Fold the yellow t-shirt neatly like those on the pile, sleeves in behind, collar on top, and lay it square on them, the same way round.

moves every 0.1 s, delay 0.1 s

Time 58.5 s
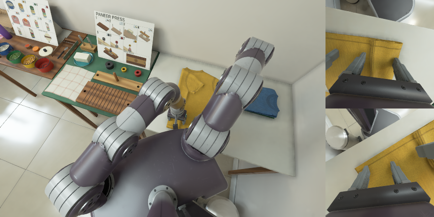C565 R556709318485596478419501559057e571585340 L519711330506600498406507532077e493591306

R501486503 L499486500
R501486504500499500500 L498486500500500501494
R500488504501494501500 L496486500500497501500
R499489505502488501495 L495486500500494500495
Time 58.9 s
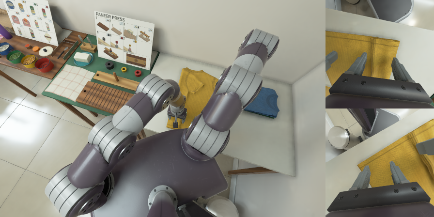C565 R557703320485596477417501556057e570579340 L519705330506600498405506531071e492586305

R496489507503485500500 L492486500499491500500
R493488509503484499494 L488486501499489501495
R489488510503484500500 L483486501499488501500
R486489512503484500497 L479486502499488501495
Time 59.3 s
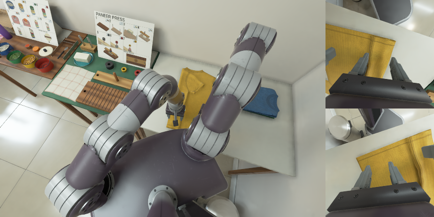C565 R555699324490597478407499538049e561573340 L515699331505600498402506518061e489580305

R482490514503483500500 L475487504499488501500
R479490516503483500496 L471487504499488501495
R475490517503483500500 L467487505499488501500
R472491518503483500500e467492515 L464487506499488501495e488493503
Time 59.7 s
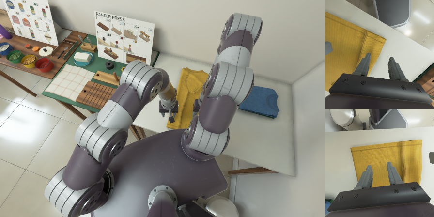C565 R546694331496598481401498513042e547568344 L504694333505600498400505500051e481574307

R470493519504483501500 L461488506499489501500
R468494520504484501495 L458489506499489501495
R467495520503485500500 L457491506499489501500
R466496520502485501497 L456492506499489502496
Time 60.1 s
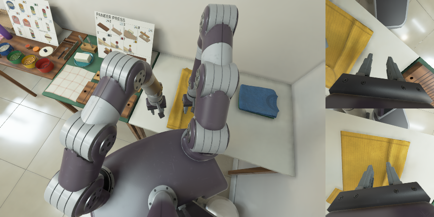C565 R533691341501599485401499488037e530565348 L487690336504600497402504483041e470569310

R466497520502486501500 L456492506499490502500
R466497521503487501500 L457493506499491501497
R467497521503488500500 L459494506500491501500
R469498519502489500497 L462495506500492501497
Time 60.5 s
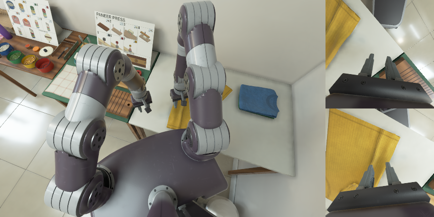C565 R519690350503599488405499468034e517564347 L469687340504600496405502468034e458566312

R472499517502490501500 L466496505500493501500
R475499515502491501500 L470496505499494501500
R480499512502493500500 L475497503499495501500
R484499509501495500500 L480498502500497501500
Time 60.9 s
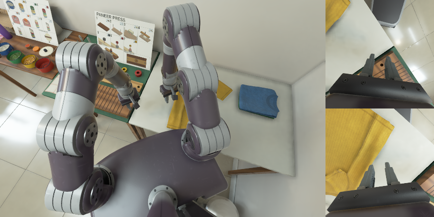C565 R507690358505600491411500454031e509566345 L456685342504600495409501458031e449566313

R491499505 L489498501
hold
L500499499
hold
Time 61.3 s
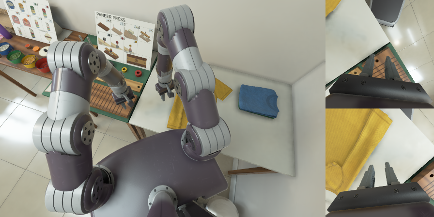C565 R504690360505600492413500452031e508566345 L452685343503600495410501457031e448566313

hold
hold
B500500497
B500500490
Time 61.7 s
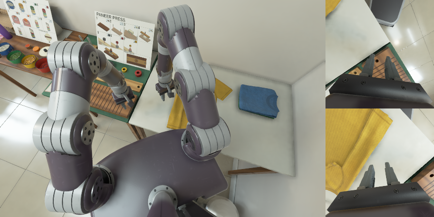C565 R504690360505600492412500452031e508566345 L452685343503600495410501457031e448566313

B499499480
B499499469
B499498458
B499498448
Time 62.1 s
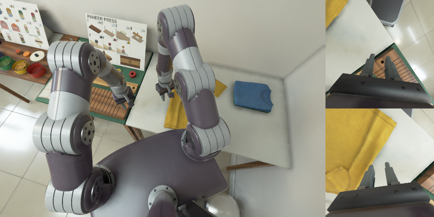C565 R504690360505600492412500452031e508566345 L452685343503600495410501457031e448566313

R500500499 B498498440
B498498433
B498497428
B498497424
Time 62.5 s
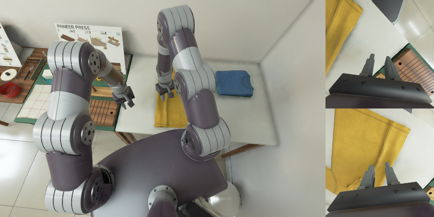C565 R504690360505600492412500452031e505566346 L452685343503600495410501457031e446566312

B498497421
B498497420
B498497421
B498497423
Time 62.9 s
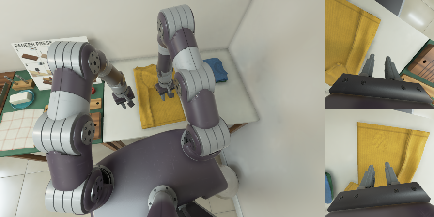C565 R504690360505600492412500452031e508566345 L452685343503600495410501457031e448566313

B498498428
B498498433
B498498439
B498498447
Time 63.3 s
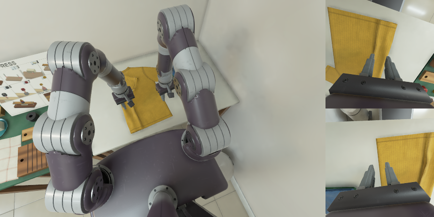C565 R504690360505600492412500452031e508566345 L452685343503600495410500457031e448566313

B499498457
B499499467
B499499477
B500500488
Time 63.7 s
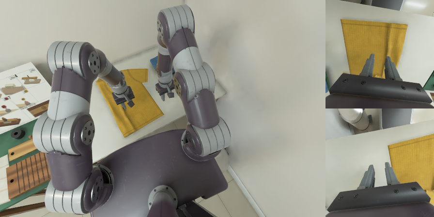C565 R504690360505600492412500452031e508566345 L451685343503600495410500457031e447566313

B501501493
B502502486
B503504471
B505507457
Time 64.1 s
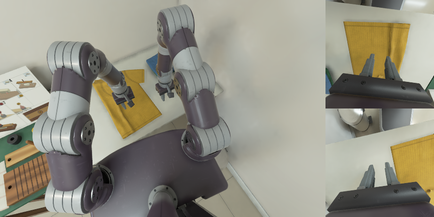C565 R504690360505600492412500452031e508566345 L452685343503600495410501457031e448566313

B506509445
B508510436
B508511430
B509511426
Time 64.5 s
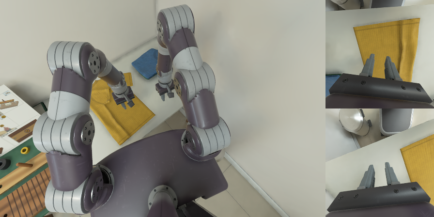C565 R504690360505600492412500452031e508566345 L452685343503600495410501457031e448566313

B509511427
B509511431
B507510438
B506508446
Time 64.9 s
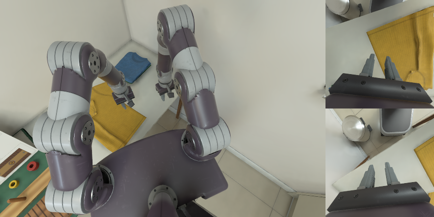C565 R504690360505600492412500452031e507566345 L452685343503600495410501457031e447566312

B505506458
B503504472
B501502487
hold
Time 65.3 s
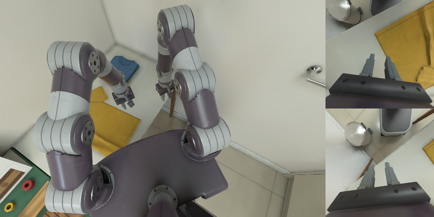C565 R504690360505600492412500452031e508566345 L452685343503600495410500457031e448566313

hold
hold
hold
R497499499500499500500 L494500503
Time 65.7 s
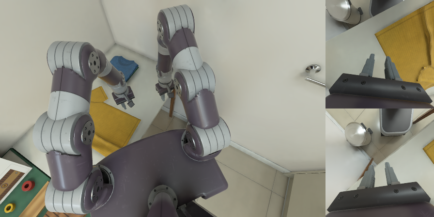C565 R504690360505600492412500452031e508566345 L452685343503600495410501457031e448566313

R494500497500497500500 L488500506501499501500
R491500496501496501500 L483500509502499501500
R489501495501495501497 L479501513502499501497
R486502494501494501497 L475502515502498501497
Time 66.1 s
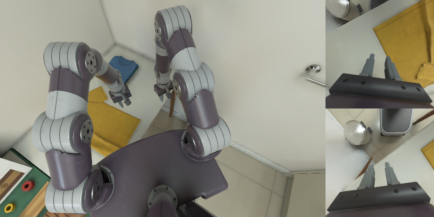C565 R500690359504600493415500447031e505566344 L445686347502600497410500456029e444567314

R484503493501493501500 L472503517503498502500
R482503491501492501500 L469504519503498502500
R480504489501491501500 L468505521504498502500
R478506488501491501500 L467507522504498503500
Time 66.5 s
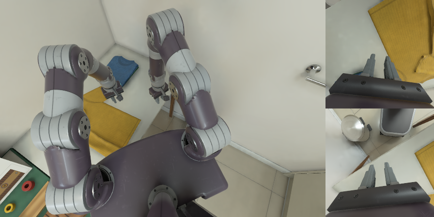C565 R493692355504600495422500437028e499568342 L432688356500600501412501453028e436572317

R477507487502491501500 L467508522504498503500
R476507486501490502500 L467509523504498502500
R476507485501490502500 L467510523504497502500
R475509483501490502500 L468511523504497503500
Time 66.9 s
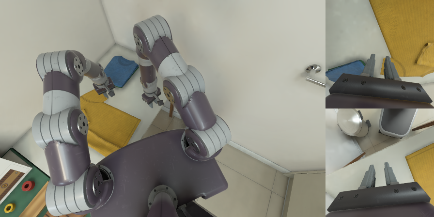C565 R482696350503600497432500427028e490571338 L418692366497600506413501450028e429581319

R474510482501491501500 L469511522505498503500
R474510481501491501500 L471512521505499503500
R475511480501491502500 L473513520505499503500
R476511480500492502500 L477514518504499503500
